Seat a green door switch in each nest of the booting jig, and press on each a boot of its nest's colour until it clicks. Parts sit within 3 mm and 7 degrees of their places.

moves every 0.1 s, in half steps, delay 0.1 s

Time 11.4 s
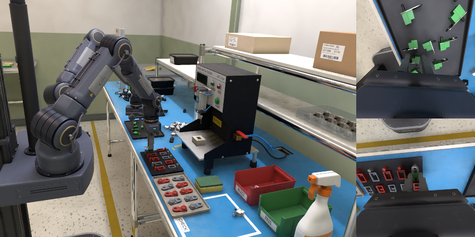C519 R474647554500600500465500594015e446529510 L448651624500600500600500502030e398532616

R499508498500500500511 L499508498502500499470
R499504498
hold
hold
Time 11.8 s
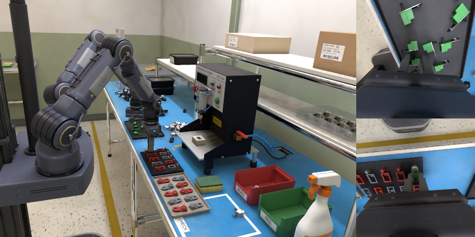C519 R474648554500600500465500594021e446530510 L447652624500600501600500502030e399532616

hold
hold
R498496497 L500496497
R498480497 L500484497
R500460500503500500500 L501470494497498500500
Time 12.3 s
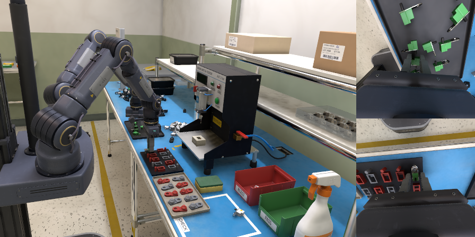C519 R474647554500600500465500594026e446530510 L448652624500600501600500502021e399532616

R498430511515500506500 L505458481492496499500
R497412525530500513500 L515454463484494495500
R494424545550500520500 L534462432469488489500
R492446559565500526500 L547474404453482485500
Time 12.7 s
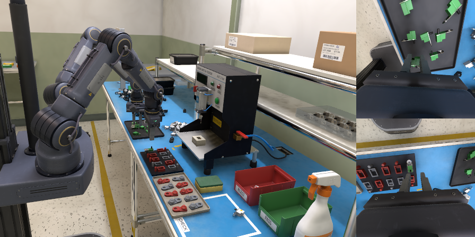C519 R474632559494598516465483592026e447523500 L450643618503600492600497506021e394529615

R497468555561500524500 L557480384442480484500
R499484541546500518500 L563476374437478483500
R496494521524500509500 L561474376435480487500
R498496507511500504500 L558474381436482488500
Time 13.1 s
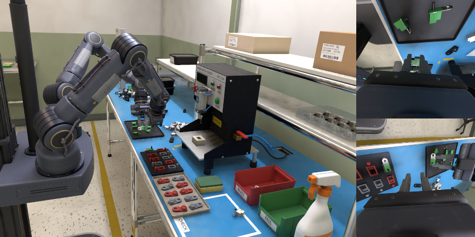C519 R473626570481583553471444577026e463528482 L464638589519583448596494526021e393539623

L546478405447484490500
L532482430461488495500
L518490461478494497500
L506496485
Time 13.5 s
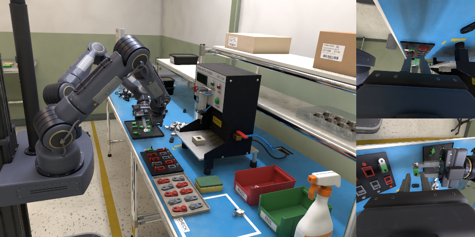C519 R473626570480582554471442576026e464528481 L471634574527564428594500535021e394549629

L501498494
hold
hold
hold
R500502497
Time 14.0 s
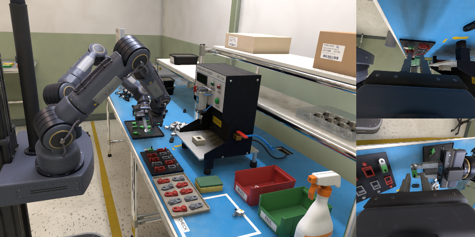C519 R473626570480582554471442576026e464528481 L472634573528563427594500535021e394550630

R499508498
R497514502
R494518509
R496516511
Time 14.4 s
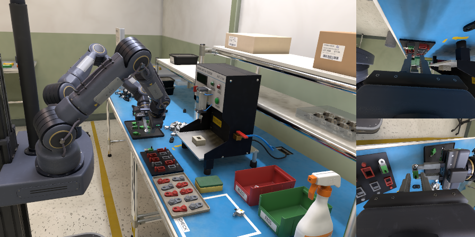C519 R473629571480582554471442576026e466530483 L472634573528563427594500535021e394550630

R495512506502500499474
hold
hold
hold
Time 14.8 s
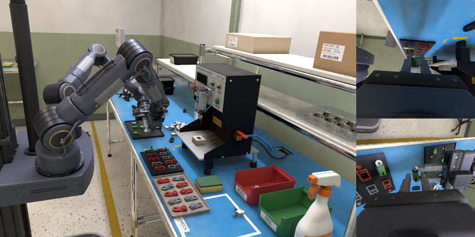C519 R472631572480581554471442576026e466531484 L472634573528563427594500535021e394550630

hold
hold
L499498498500500500510
L499498498500500500509
hold
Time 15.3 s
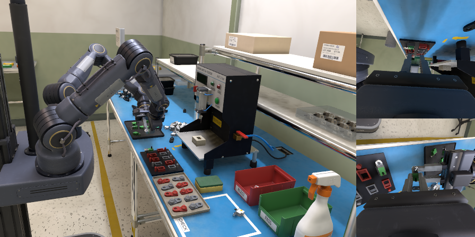C519 R472631572480581554471442576015e466531484 L472634573527563427594500535021e394550630

hold
L497498500
L495492506
R500500493497500500500 L492486519504500502500
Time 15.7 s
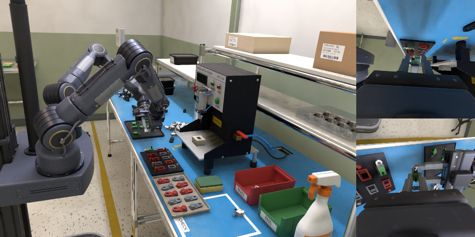C519 R472631572480581555471442576015e466531484 L472634574527563427594500535030e394550630

R505502471484500495500 L488488547516498508500
R510506444468500487500 L483498573532498516500
R515518413449500479500 L481522597553496527500
R522530390435500474500 L481544617572492535500
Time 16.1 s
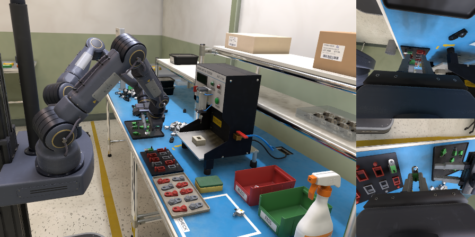C519 R474633564485591539468458585015e461527487 L469633587522577440593502537030e393543626

R522530400442500476500 L482550619577490535500
R516524425455500481500 L486548614573490530500
R509514458474500489500 L491532580554494522500
R503506480 L493520550535496513500
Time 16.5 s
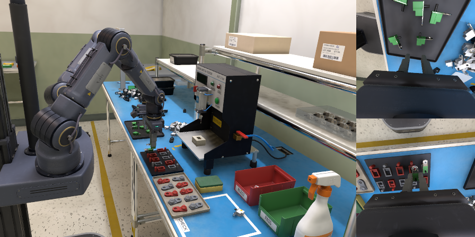C519 R478638546499600503464497593015e447523499 L466644612504599489590501544030e405532613

L497508522519498505500
hold
hold
hold
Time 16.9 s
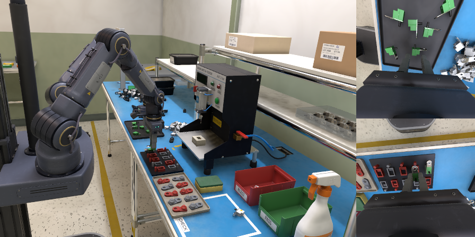C519 R478639544500600500464500593015e446523501 L466646617500600501589499545030e410532609

R499506498 L499502498500498500500
R499516498 L499508498
R499524498 L499514498500498500500
R499530498 L499518498
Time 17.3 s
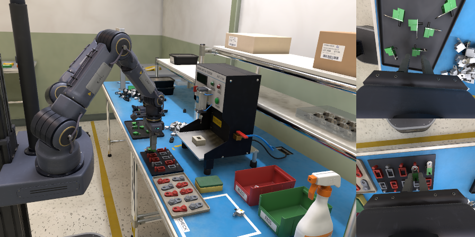C519 R478641545500600500464500593015e446524502 L466647617500600500589500546030e411532609

R498528497500502500500 L499518498
R498522497 L499518498
R499514498 L499514498
R499510498500500500511 L499508498500500500470
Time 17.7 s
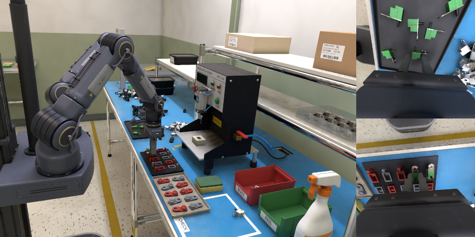C519 R478647544500600500465500594015e448527504 L466652617500600500589500546030e413534610

hold
hold
hold
R499496498 L500496497
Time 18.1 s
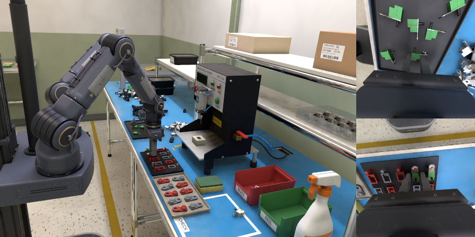C519 R478648545500600500465500594026e449528505 L466652617500600500589500546022e413535610

R499480498 L500486497
R498460501503500500500 L499472496500498500500
R496432518514500505500 L498458491497488500500
R490412543528500511500 L501454484493474498500
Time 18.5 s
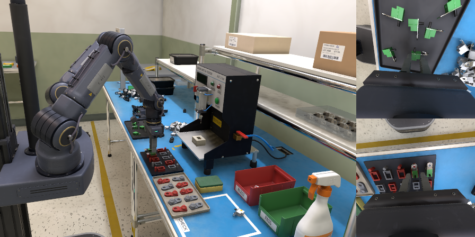C519 R477640547499600504465495594026e447523500 L466647616500600499587500550021e411532609

R483422576550500520500 L504466472485450497500
R477444598565498526500 L504484462478430497500
R482468589558498524500 L506492458473416501500
R490484566546500518500 L506490452469410506500
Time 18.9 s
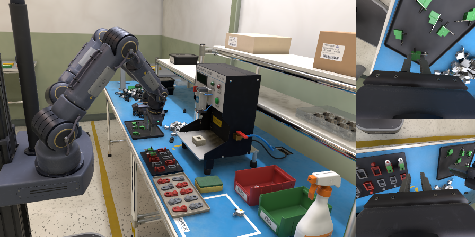C519 R474627565484589543468454583026e458524485 L467642609505599486553509584021e408530608

R492494536528502511500 L507488450464406509500
R496498511 L507488450464408512500
L505488451463410518500
L505488451461412522500
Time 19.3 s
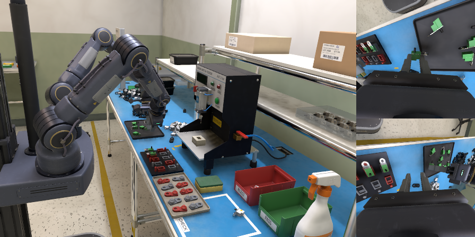C519 R473626570480582554471443577026e463527482 L468641599512594468493533594021e407529608

R499500498 L507488450458414527500
L506488452457416533500
L506488452457420536500
L506488452455422540500
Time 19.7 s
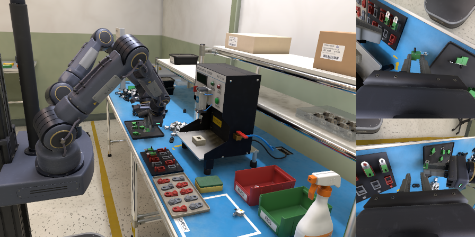C519 R473626570480582554472443577026e463528482 L470638589518585450431547555021e408529608

L505486451453424544500
L505486451451428548500
L504488456454438545500
L505488461457446543500
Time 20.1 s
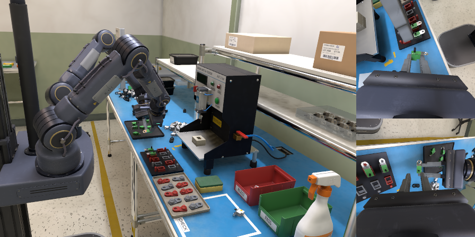C519 R473626570480582554471443577026e463528482 L471636579524571434404525492021e410531608

L504490472470462533500
L501494484483478521500
L500498493493490508500
L499498496
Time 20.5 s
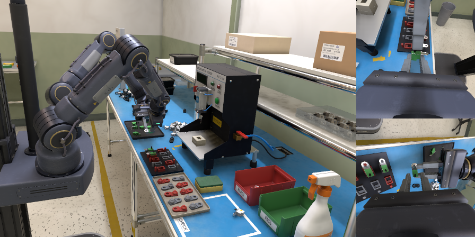C519 R473626570480582554472443577026e463528482 L472634574527563427406500465021e412533609

hold
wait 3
L498498501
hold
hold
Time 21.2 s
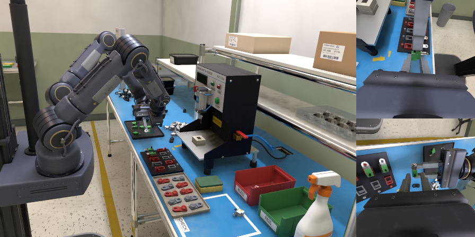C519 R473626570480582554472443577026e463528482 L472634574528563427406500465021e412533609

hold
R498504501
R497510502503500500500
R495516506
R494520509
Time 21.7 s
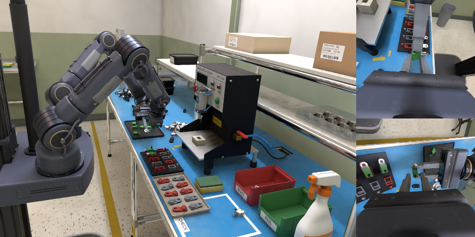C519 R473628571480581555472442576026e465529483 L472634574528563427406500465021e412533609

R496516511
R496510508500500500474
R497504502
hold
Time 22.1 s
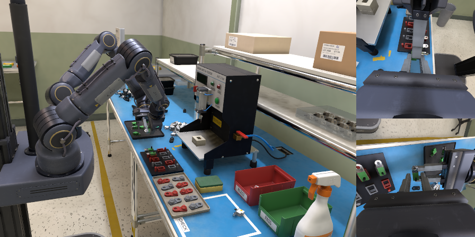C519 R472631573480581555472442576026e466531485 L472634574528563427406500465021e412533609

hold
hold
hold
L499498498500500500510
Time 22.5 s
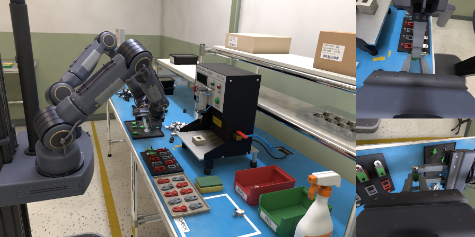C519 R472631573480581555472442576015e466531485 L472634574527563427406500465021e412533609

L499498498500500500509
hold
hold
L497498500
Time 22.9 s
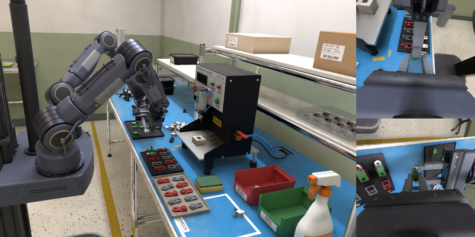C519 R472631573480581555472442576015e466531485 L472634574527563427406500465030e412533609

L495492506
R500498493497498500500 L491486522501500502500
R507500472488498494500 L488484547506496508500
R513504448477500490500 L485486572514492515500
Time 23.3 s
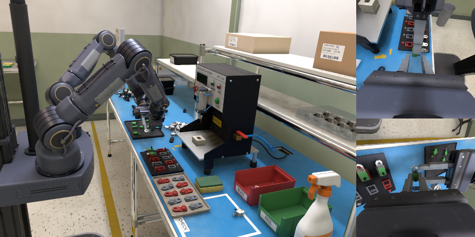C519 R473632572480583553471444577015e465531485 L471632578527564428407499464030e411532609

R520510414463502485500 L483498596524486525500
R527516387451500482500 L483512613531480531500
R530524374447500480500 L486518627538476534500
R529528383450500480500 L485520629540476533500
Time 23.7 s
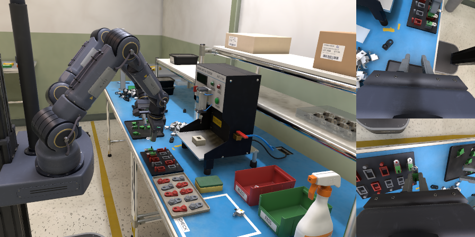C519 R477634552490596526466472590015e455523488 L468633601521581445413490452030e409528605

R523522412461500485500 L487524631541474531500
R515514441474500489500 L485530635543470530500
R505506471488500494500 L484536631544470524500
R500502490496500498500 L485538622541472521500
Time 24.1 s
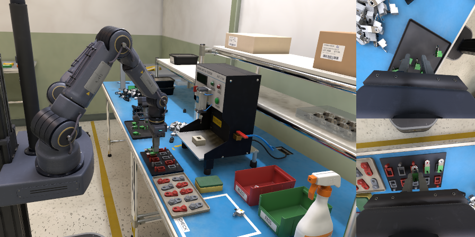C519 R481639535500600501465498594015e448521495 L465639630509597476428490432030e417530602

L489534598535478516500
L493524570526484511500
L495512536515492506500
L498504511507498502500
